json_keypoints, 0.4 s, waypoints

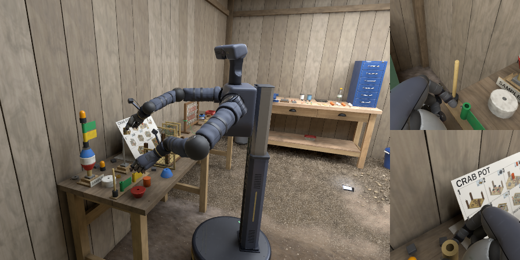R 677 20 1023, 56 23 -80, 36 -93 -1, 8, tips 17 30 124, 16 62 125, 6 45 63, -10 43 56, -22 42 51. L 537 253 894, 53 -36 -77, -57 -82 0, 34, tips 15 -13 125, 16 -81 126, 6 -43 74, -10 -40 66, -21 -39 59. Base. Camera 168 1302 1428, 7 -95 -29, -100 -8 2
{"right": {"points": [609.7, -7.4, 1118.4, 671.7, 33.6, 1023.2, 682.0, 7.2, 1022.7], "thumb": [17.3, 29.8, 124.3], "index": [15.9, 61.5, 125.5], "middle": [6.3, 44.8, 62.9], "ring": [-10.0, 43.2, 55.6], "little": [-21.8, 41.6, 51.2]}, "left": {"points": [474.2, 297.2, 986.2, 522.0, 231.4, 893.9, 552.7, 275.5, 894.1], "thumb": [15.1, -13.3, 124.7], "index": [15.6, -80.7, 125.8], "middle": [6.2, -43.4, 74.3], "ring": [-9.5, -40.4, 66.0], "little": [-21.3, -38.9, 59.4]}, "base": [0.0, 0.0, 0.000]}

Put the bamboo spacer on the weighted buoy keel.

{"right": {"points": [626.1, -0.9, 1114.4, 688.4, 35.4, 1018.0, 695.4, 16.7, 1017.5], "thumb": [19.5, 50.7, 117.3], "index": [19.3, 41.3, 117.6], "middle": [6.3, 44.3, 63.2], "ring": [-10.4, 42.7, 55.7], "little": [-21.4, 41.5, 51.3]}, "left": {"points": [473.8, 297.1, 986.4, 521.6, 231.2, 894.1, 552.4, 275.4, 894.3], "thumb": [15.0, -13.5, 124.7], "middle": [6.2, -43.4, 74.4], "ring": [-9.5, -40.4, 65.4], "little": [-21.1, -38.1, 58.8]}}
